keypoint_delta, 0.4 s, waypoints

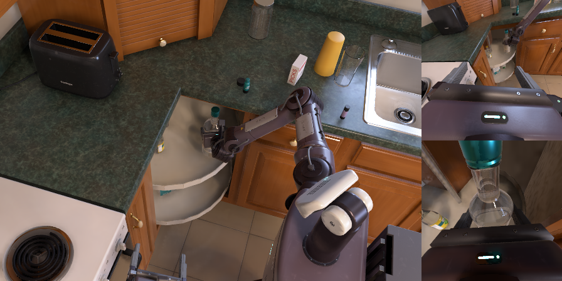R 95 1331 1042, -13 48 87, 99 -1 15, 80. L -65 1032 396, 0 31 95, 95 29 -10, 110. Camera 1494, 5 80 59, 100 -6 0

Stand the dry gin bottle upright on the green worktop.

R466471443483498484458500506 L500500499501500500501500499
